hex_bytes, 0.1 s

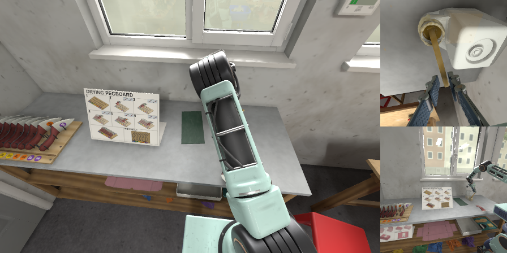R 271 595 648, 56 83 5, -7 -1 100, 24. Base. Head 6 49. Camera 762, 0 75 66, 100 0 0

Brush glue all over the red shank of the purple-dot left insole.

7CF7FD7908048817FEAAB800800800800800
